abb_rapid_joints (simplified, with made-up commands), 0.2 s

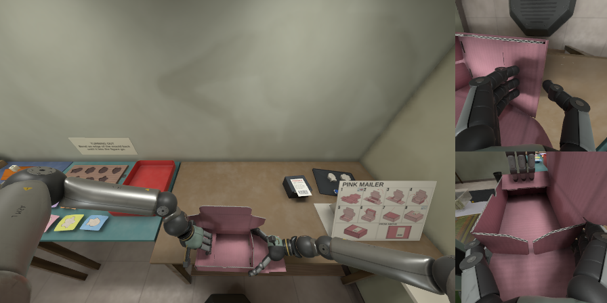R joints 31 55 -90 92 -10 31 115, 354 -98 35, 7 92 -38, 100 -7 2, 126, tips 0 -85 138, 23 83 140, 0 81 142, -23 79 143. L joints 77 40 -118 119 -47 -21 67, 353 111 73, -1 -23 -97, 3 97 -23, 39, tips 0 29 145, 23 -28 146, 0 -28 146, -23 -27 146. Torso joints 866. Base. Head 0 41. Camera 139 -3 801, 75 0 -66, 0 -100 0
T_ROB_R: MoveAbsJ [31.3,55.1,-89.5,92.2,-9.7,31.3,114.5], v10, fine, tool0;
T_ROB_R: g_MoveTo 126.1;
T_ROB_R: Set_thumb [0.0,-85.1,138.3];
T_ROB_R: Set_index [23.0,83.3,140.0];
T_ROB_R: Set_middle [0.0,81.3,141.9];
T_ROB_R: Set_ring [-23.0,79.5,143.2];
T_ROB_L: MoveAbsJ [77.1,40.3,-118.4,118.9,-47.2,-21.0,66.9], v10, fine, tool0;
T_ROB_L: g_MoveTo 39.0;
T_ROB_L: Set_thumb [0.0,29.0,144.5];
T_ROB_L: Set_index [23.0,-28.1,146.5];
T_ROB_L: Set_middle [0.0,-27.7,146.4];
T_ROB_L: Set_ring [-23.0,-27.4,146.2];
Set_torso [866.4];
Set_base [0.0,0.0,0.0];
Set_head [0.0,41.4];

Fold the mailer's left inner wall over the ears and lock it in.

T_ROB_R: MoveAbsJ [31.2,55.2,-89.5,92.4,-9.7,31.1,114.5], v10, fine, tool0;
T_ROB_R: Set_thumb [0.0,-86.1,138.3];
T_ROB_R: Set_index [23.0,85.3,139.0];
T_ROB_R: Set_middle [0.0,80.3,141.9];
T_ROB_R: Set_ring [-23.0,75.5,145.2];
T_ROB_L: MoveAbsJ [77.1,39.6,-118.4,118.4,-47.9,-20.8,67.6], v20, fine, tool0;
T_ROB_L: g_MoveTo 39.2;
T_ROB_L: Set_thumb [0.0,29.2,144.5];
T_ROB_L: Set_index [23.0,-28.2,146.5];
T_ROB_L: Set_middle [0.0,-27.5,146.4];
T_ROB_L: Set_ring [-23.0,-28.0,146.5];
Set_base [0.0,-0.1,0.0];
Set_head [0.0,41.5];
